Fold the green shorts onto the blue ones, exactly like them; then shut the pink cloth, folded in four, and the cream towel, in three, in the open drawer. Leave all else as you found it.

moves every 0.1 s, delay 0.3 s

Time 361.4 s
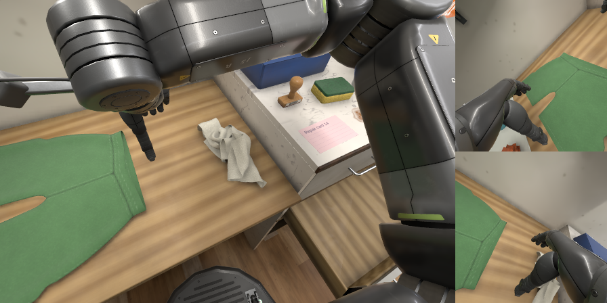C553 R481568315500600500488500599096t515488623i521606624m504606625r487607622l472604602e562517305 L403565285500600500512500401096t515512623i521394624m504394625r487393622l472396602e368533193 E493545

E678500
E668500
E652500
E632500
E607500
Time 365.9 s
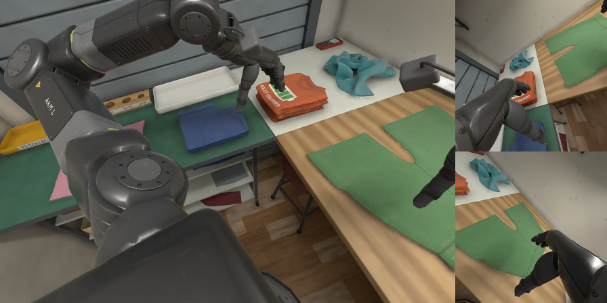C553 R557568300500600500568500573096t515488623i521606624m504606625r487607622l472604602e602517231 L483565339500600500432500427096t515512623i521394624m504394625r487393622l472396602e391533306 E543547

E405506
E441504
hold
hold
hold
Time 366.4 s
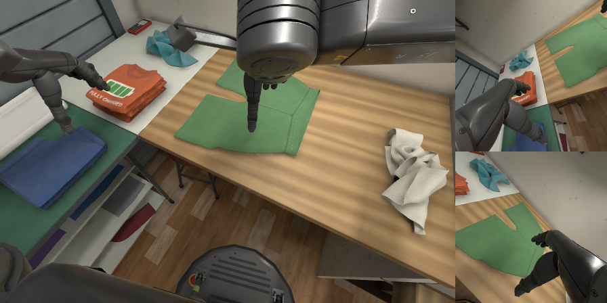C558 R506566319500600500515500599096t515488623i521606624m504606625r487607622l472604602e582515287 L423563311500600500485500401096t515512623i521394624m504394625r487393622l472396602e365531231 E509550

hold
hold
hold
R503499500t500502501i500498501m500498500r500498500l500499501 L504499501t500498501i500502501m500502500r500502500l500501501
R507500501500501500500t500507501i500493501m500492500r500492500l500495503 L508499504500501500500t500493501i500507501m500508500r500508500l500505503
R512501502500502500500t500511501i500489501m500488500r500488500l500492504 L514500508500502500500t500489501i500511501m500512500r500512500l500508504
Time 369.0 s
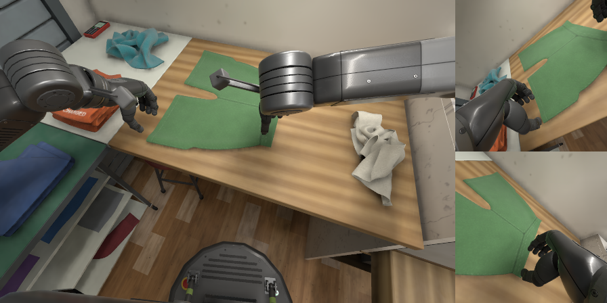C558 R525593325500600500531500595042t515518624i521575625m504575625r488576622l472578609e595530290 L451591326500600500469500405042t515482625i521425625m504425625r488424622l472422609e377568267 E505550

R501510499 L502513499
R500504499
hold
hold
hold
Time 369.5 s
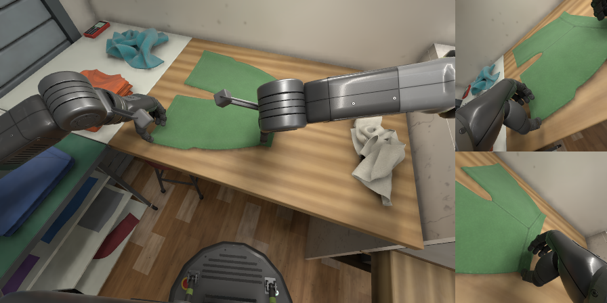C558 R525601325500600500531500595042t515518624i521575625m504575625r488576622l472578609e595535291 L452601327500600500469500405042t515482625i521425625m504425625r488424622l472422609e377571265 E505550

hold
hold
R502498499 L502498499
L502497499
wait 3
L500500499
R500503499 L500503499
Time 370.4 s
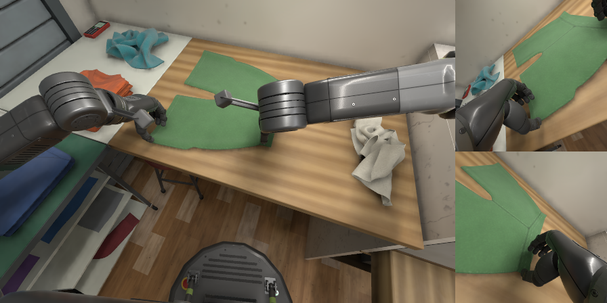C558 R525600325500600500531500595042t515518624i521575625m504575625r488576622l472578609e595535291 L452600327500600500469500405042t515482625i521425625m504425625r488424622l472422609e378571266 E505550

R499507499 L501507499
R498510499 L501510499
R498510500 L501509499
R499507500 L500507499
R500505499 L501505499
R501503499 L501503499
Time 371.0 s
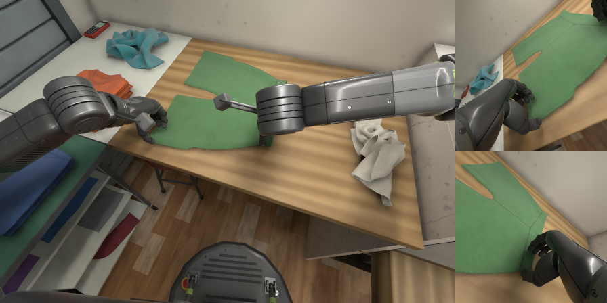C559 R525604325500600499531500595042t515518624i521575625m504575625r488576622l472578609e594537291 L452604327500600500469500405042t515482625i521425625m504425625r488424622l472422609e377572265 E505550

R501503499 L501502499
R500503499 L501503499
R500503499500500500500
Rm500501501
Lm500499501
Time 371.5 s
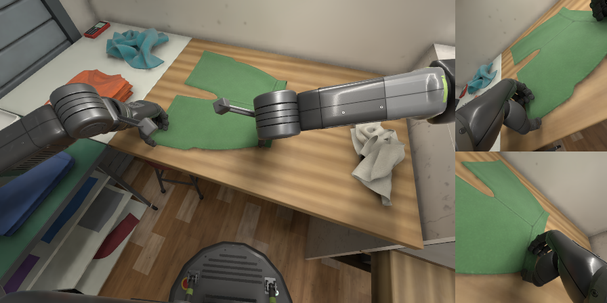C558 R525605325500600500531500595042t515518624i521575625m504575625r488576622l472578609e593538292 L452605327500600500469500405042t515482625i521425625m504425625r488424622l472422609e377573265 E505550

hold
Lm500498501
hold
Ri501501500m500502501
Li501498500
Ri501502500
hold
Rt500504500i500496500m500496500r500495500l500495500 L501502499500500500500t500494500i500504501m500504501r500505500l500506500
R501502500500500500500 L501502500i500504500m500505500
R501502500501500500500t500504500m500496500r500495500l500495500 L501502500501501500500t500494500i500505500m500505500r500505500l500506500
R501502500502500500500t500504500i500496500m500496500r500495500l500495500 L501503500501501500500t500495500i500506500m500505500r500505500l500505500
R501503500i500496500m500496500r500495500l500495500 L501502500501500500500t500495500m500505500r500505500l500505500
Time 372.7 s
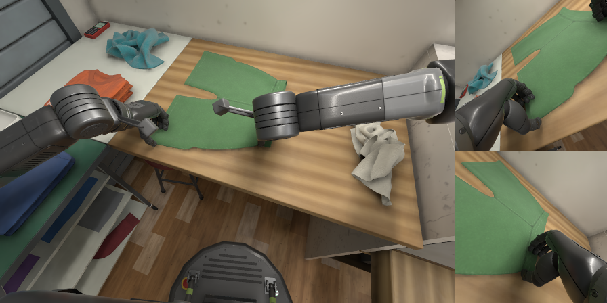C558 R524605326500600501531499595039t515520624i521574625m504573625r488573622l472575609e593538292 L452605327501600502470502405038t515479625i521426626m504427626r488426622l472426609e377573264 E505550

R502502500t500504500i500496500r500495500l500495500 Lt500494500i500505500m500505500r500505500l500505500
R502503501t500504500i500496500m500496500r500495500l500495500 L501502502t500493500i500506500m500505500r500505500l500505500
R502503501t500505500i500496500m500496500r500495500l500495500 L501503502500500500500t500493500i500506500m500505500r500505500l500505500
R502503502500500499500t500505500i500496500m500496501r500495500l500495500 L501503502t500492499i500506500m500505500r500505500l500505500
Rt500506500i500496500m500496501r500495500l500495500 L501502502t500492499i500507500m500505500r500505500l500505500
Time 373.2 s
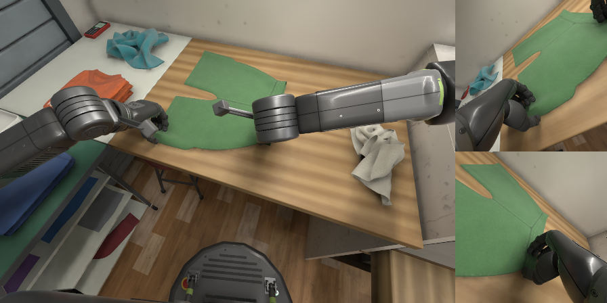C558 R525605327500600504531496595028t515524624i521568625m504567625r488565622l472567609e593538292 L452605328501600503469503405025t515474625i521434626m504435625r488435622l472435609e377573264 E505550

R502503501t500506500i500496500m500496500r500495500l500495500 L501502502t500492499i500507499m500505500r500505500l500505500
R502503501t500507500i500496500m500495500r500494500l501495500 L501502501t500494500i500508500m500505500r500505500l500505500
R503503502t500507499i500496500m500495500r500494500l501495500 L501502501t500495500i500507499m500505500r500505500l501505500
R503503502t500508499i500495500m500495500r500494500l500495500 L501503501t500495500i500507499m500505500r500505500l501505500
R503502502t500507499i500495500m500495500r500494500l500495500 L501503501t500493499i500508498m500506499r500506500l500505500
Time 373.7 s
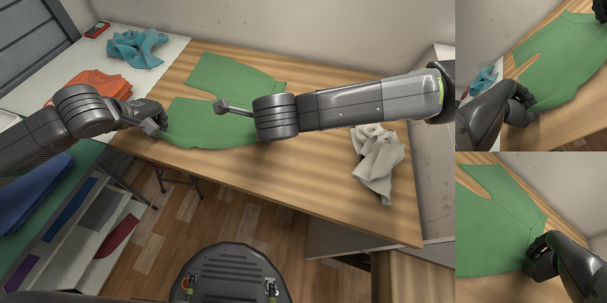C558 R525605327501600504531496595019t515528625i521562625m504561625r488557622l472559609e593538292 L453605329501600504469504405007t515465625i521443626m504443625r488443622l472443609e378574265 E505550

Rt499506500i500496500m500496500r500494500l500495500 L501503501t500495499i500503499m500506499r500506500l500505500
R502503500t499505500i500495500m500495500l500495500 Lt500497499m500506499r500505500l500504500
Rt499506500i500495500m500495500 Lm500506500
Rt500508499i500494500m500495500 L500502499t501486496i499506498m500502498
Rt500504499i500494499m500499500 Lt503469487i498515494m500506496
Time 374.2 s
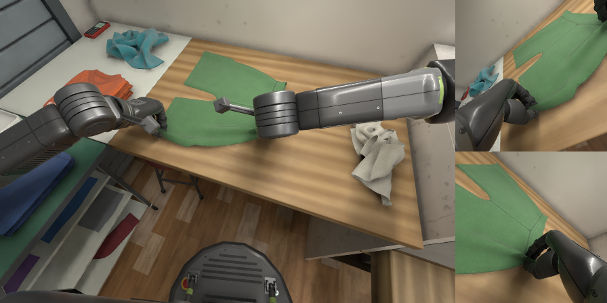C558 R525605329501600504531496595006t516535625i521556625m504555625r487548622l472552609e593538292 L453605330501600504469504405002t515464626i522447626m504448626r488451622l472450609e378574266 E505550

Rt500507498m500498499 Lt506456476i497522489m501510493
R502503498t501524491i499488495m500494497 Lt507454472i497525487m501512493
Rt504540481i498480491m501489495
Rt506550471i497474486m501486493
Li496526486m502513493
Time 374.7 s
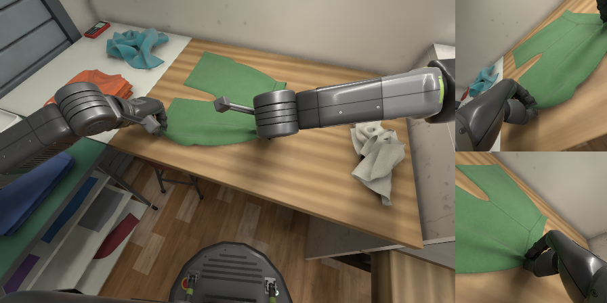C558 R525605329501600504531496595003t516535626i522552626m504553626r487547622l472549609e593538292 L453605330501600504469504405000t515461625i522447626m504449625r488453622l472451609e378574266 E505550

Lt507455472
Rt507549471i498472486m504486493 Li496527486
hold
hold
Ri497471485
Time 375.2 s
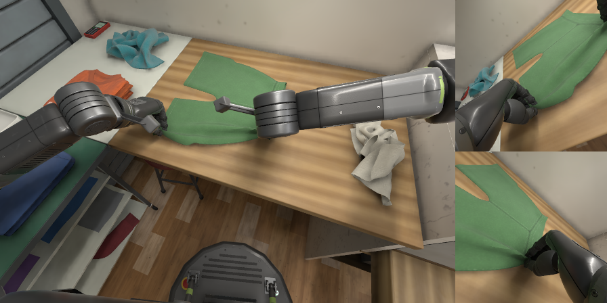C558 R525605329501600504531496595001t515537625i521553626m501552626r487547622l472549609e593538292 L453605330501600504469504405000t515460624i522447626m501449625r488453622l472451609e378574266 E505550

Rm504485492
Rt507548471
hold
hold
hold
hold
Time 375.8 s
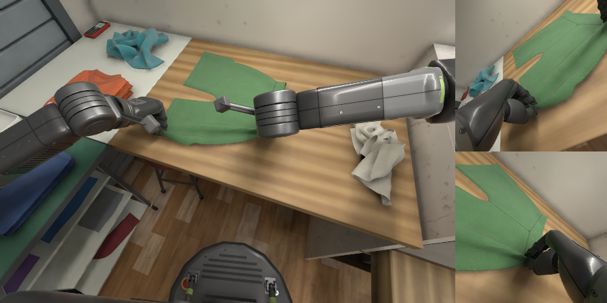C558 R525605329501600504531496595000t517538625i523554627m506554626r488547622l472549609e593538292 L453605330501600504469504405000t514460624i522447626m501449625r488453622l472451609e378574266 E505550

R501503499 L501500499
R501502499499500501500 L501498499
R501500500498500501500 L501493500499500501500
R501497500497500501500 L501488500498500501500
R501494500 L501482502498500501500
R501490500497500501500 L501478502498500501500
R502488501 L501475503
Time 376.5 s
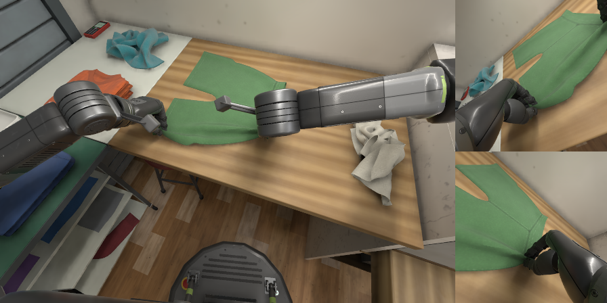C558 R525605329501600503531497595000t517538625i523554627m507553626r488547622l472549609e594537292 L453604330501600503469503405000t514460624i522447626m501449625r488453622l472451609e379574267 E505550

R502487502 L502474504i496528486
R503487503 L503475507
R503486504 L504475509t507455472
R503486505 L504476510m504513493
R503487505 L504476510
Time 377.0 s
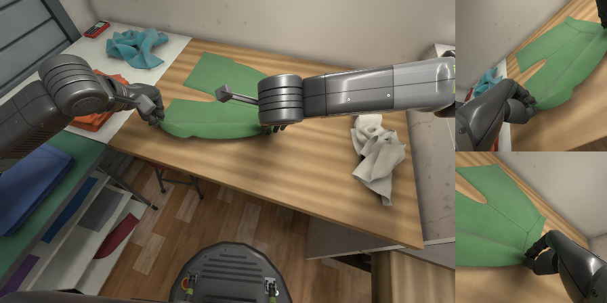C559 R526600329500600499531501595000t517538625i523554627m507554626r488547622l472549609e595535291 L453592332500600500469500405000t514459624i522447626m501449625r488453622l472451609e381571272 E505550

R503488506 L505477511
R503488506 L505477513
R503488507 L506479514
R504489508 L506479516500500500500
R504490508m498483491 L507481516
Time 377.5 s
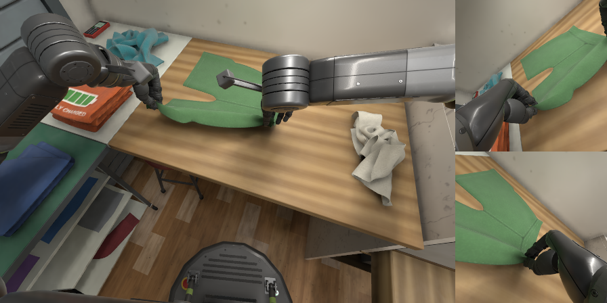C559 R527594332500600499531501595000t517538625i523554627m507554626r488547622l472549609e595532290 L455583337500600500469500405000t514459624i522447626m501449625r488453622l472451609e386569280 E505550

R504490508 L506482517
R504491509 L506484518
R504492509 L507484519
R504492510 L507485519
R505492510 L507487519
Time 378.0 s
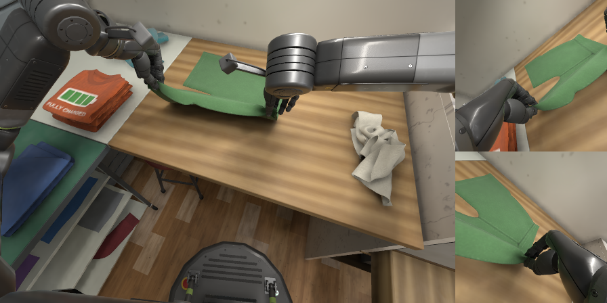C559 R528589336500600499531501595000t516539625i522554627m505554627r488547622l472549609e596530289 L458573346500600500469500405000t514459624i522447626m501449625r488453622l472451609e393565288 E505550

R504493509 L506489518
R504495507 L506491516
R502497505 L504493511
R502498503 L503495507
R501498501
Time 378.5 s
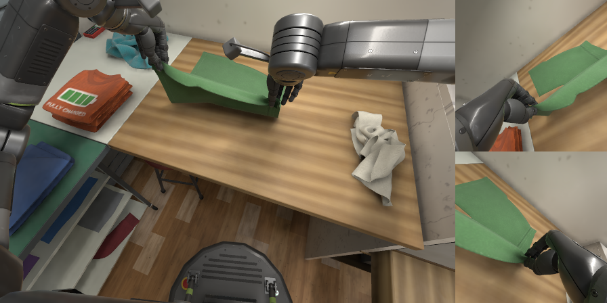C559 R530587341500600499531501595000t516539625i522554627m505554627r488547622l472549609e596529289 L461568354500600500469500405000t514459624i522447626m501449625r488453622l472451609e399562294 E505550

hold
hold
hold
hold
hold
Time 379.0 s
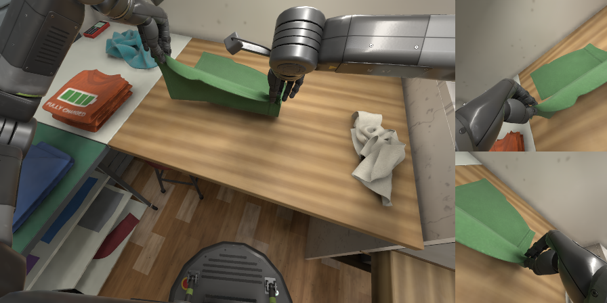C559 R530586342500600499531501595000t516539625i522554627m505554627r488547622l472549609e596529288 L462567357500600500469500405000t514459624i522447626m501449625r488453622l472451609e401562295 E505550

hold
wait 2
R501498500 L501497501
R501497501 L502496504
R502495504 L504494509
R503493506 L506493514
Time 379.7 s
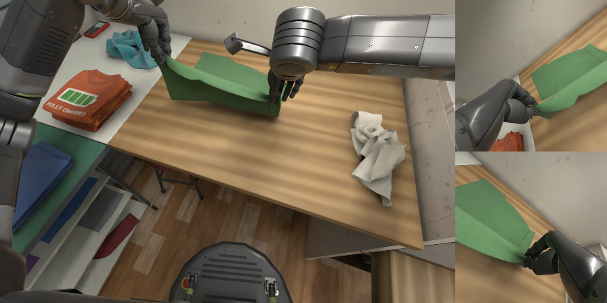C559 R530586342500600499531501595000t516539625i522554627m505554627r488547622l472549609e596529289 L462567357500600500469500405000t514459624i522447626m501449625r488453622l472451609e401562295 E505550

R504492509 L507492520
R504492511 L508492524
R505495513 L509494526
R505497513501500499500 L510497526
R506499514 L510499526
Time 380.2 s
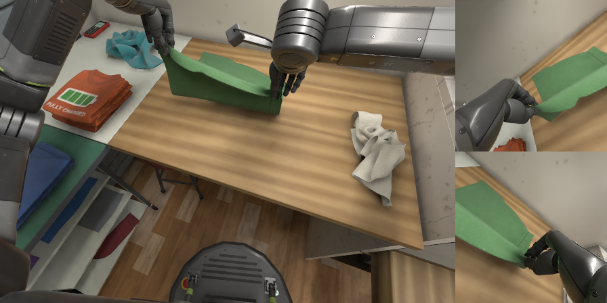C559 R531583346500600499531501595000t516539625i522554627m505554627r488547622l472549609e596528288 L464565365500600500469500405000t514459624i522447626m501449625r488453622l472451609e406559299 E505550

R505499514 L509500526
R506500514 L508501527
R505501513 L509502526
R505502512 L508504523
R504502510 L507503518
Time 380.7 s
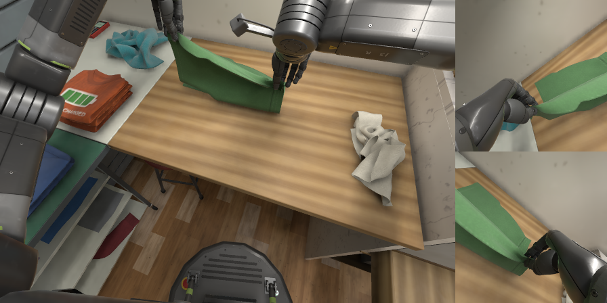C559 R533583353501600500531500595000t516539625i522554627m505554627r488547622l472549609e594528289 L468565378500600500469500405000t514459624i522447626m501449625r488453622l472451609e416555304 E505550

R503501506 L504503512
R501500503 L503501507
R501500501 L501500503
hold
hold
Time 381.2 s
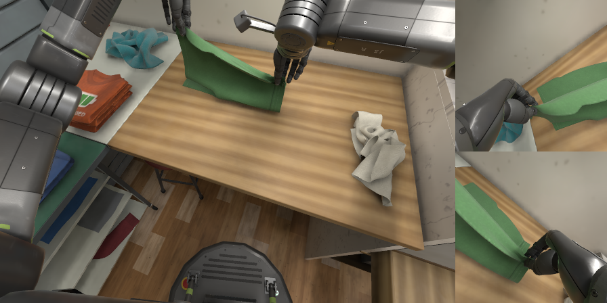C559 R535584357501600500531500595000t516539625i522554627m505554627r488547622l472549609e594529290 L471567386500600500469500405000t514459624i522447626m501449625r488453622l472451609e423553306 E505550

hold
hold
hold
L499499499
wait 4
R500498498 L500498498 B501500500
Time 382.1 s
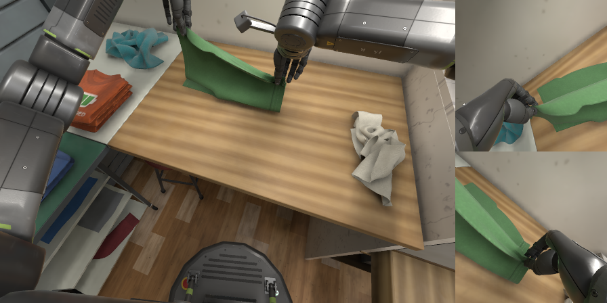C559 R535584358501600500531500595000t516539625i522554627m505554627r488547622l472549609e594530290 L471567387500600500469500405000t514459624i522447626m501449625r488453622l472451609e423554306 E505550

R501498496 L501498496e498497500 B502500501
R502499494 L502499495500501500500 B504500502
R503499492500501500500 L502499493 B506500502
R503499491 L503499492 B508500502
R504499489 L504499491 B509501503
R504499487 L505498489500501500500 B510501504
R504499485500501500500 L504498487 B511501504
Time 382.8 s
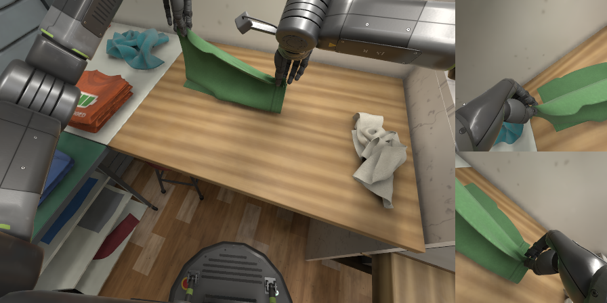C559 R535584356501600500532500595000t516539625i522554627m505554627r488547622l472549609e595529290 L472567385500600500468500405000t514459624i522447626m501449625r488453622l472451609e421554307 E505550

R504499483 L505499485500501500500 B513500505
R506499483 L506499485500501500500 B514501505
R506499482499501500500 L507499484 B515501506
R506499481499502500500 L507498484500501500500 B516501506
R504499479 L506499482499502500500 B517501506
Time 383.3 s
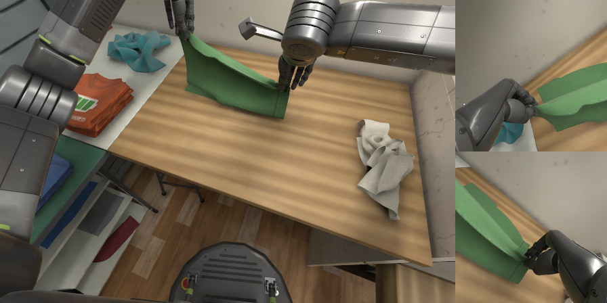C559 R537584349500600500533499594000t516539625i522554627m505554627r488547622l472549609e599529287 L474567379500600500467500406000t514459624i522447626m501449625r488453622l472451609e419556305 E505550

R506499478500501500500 L507499482 B517501506
R506499478500501500500 L507499481500502500500 B517501506
R506499478500502500500 L507498481 B517501506
R506499478 L507498481500501500500 B517501506
R505499478 L506499482499501500500 B517501507
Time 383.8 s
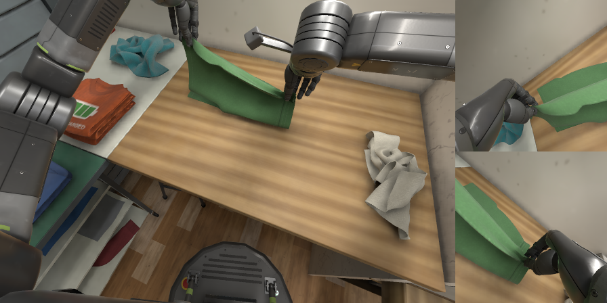C559 R540584340500600500535500594000t516539625i522554627m505554627r488547622l472549609e604528284 L477567372500600500465500406000t514459624i522447626m501449625r488453622l472451609e417558305 E505550

R505499479499501500500e508497493 L506499482 B517501507
R505499480e507495493 L506499482500502500500 B517501506
R505499480500502500500 L506498482 B516500505
R504499480 L506498483500502500500 B515500505
R504499482500501500500 L506498485 B514501505
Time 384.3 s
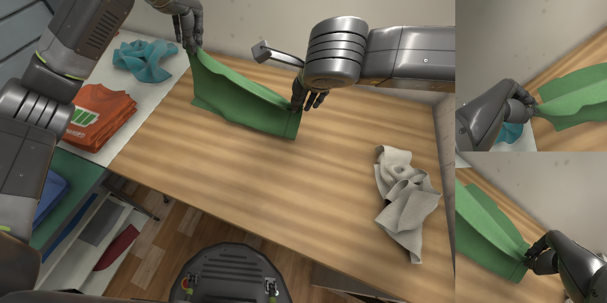C559 R542584331500600500537500593000t516539625i522554627m505554627r488547622l472549609e608527281 L480567364500600500463500407000t514459624i522447626m501449625r488453622l472451609e416560304 E505550

R504498483 L505499485 B513501505
R503499485500501500500 L503499487500501500500 B512501505
R502499486 L503499488 B510500504
R503499488500501500500 L503498489 B509500503
R502499490 L503499491 B507500503
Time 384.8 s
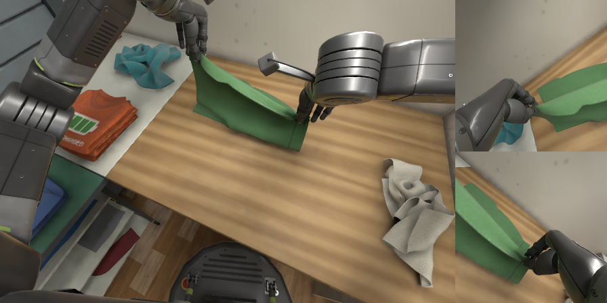C559 R544584322500600500539500592000t516539625i522554627m505554627r488547622l472549609e611527277 L483567356500600500461500408000t514459624i522447626m501449625r488453622l472451609e415561303 E505550

R502499491 L502498493 B506501503
R501499494 L501499495500501500500 B504501502
R500499496 B503500501
R500499497
L500498499
